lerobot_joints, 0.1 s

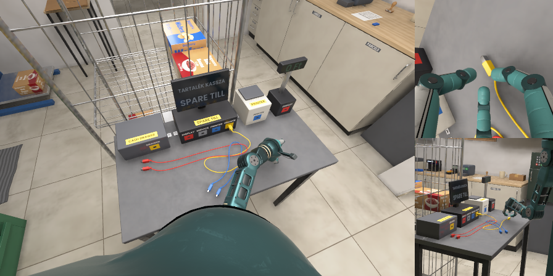R joints 12 11 86 116 34 69, 593 -204 53, 53 -40 -75, -51 55 -66, 24, tips 0 -21 152, 18 10 153, -17 10 153. Torso joints 680. Base. Head 11 54. Camera 102 14 765, 57 11 -81, 19 -98 0
{"j1.pos": 11.5, "j2.pos": 10.7, "j3.pos": 85.7, "j4.pos": 116.2, "j5.pos": 34.0, "j6.pos": 69.3, "grip.pos": 16, "thumb_x.pos": 0.0, "thumb_y.pos": -20.8, "thumb_z.pos": 152.2, "index_x.pos": 17.8, "index_y.pos": 10.3, "index_z.pos": 152.6, "middle_x.pos": -17.1, "middle_y.pos": 9.9, "middle_z.pos": 152.7, "t1.pos": 679.7, "forward.pos": 0.0, "left.pos": 0.0, "turn_left.pos": 0.0, "pan.pos": 11.1, "tilt.pos": 54.4}

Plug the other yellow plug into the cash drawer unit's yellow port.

{"j1.pos": 11.4, "j2.pos": 10.9, "j3.pos": 85.6, "j4.pos": 116.4, "j5.pos": 34.5, "j6.pos": 69.3, "grip.pos": 17, "thumb_x.pos": 0.0, "thumb_y.pos": -21.4, "thumb_z.pos": 152.9, "index_x.pos": 18.2, "index_y.pos": 10.2, "index_z.pos": 152.7, "middle_x.pos": -17.2, "middle_y.pos": 10.5, "middle_z.pos": 152.8, "t1.pos": 679.7, "forward.pos": 0.0, "left.pos": 0.0, "turn_left.pos": 0.0, "pan.pos": 11.0, "tilt.pos": 54.4}
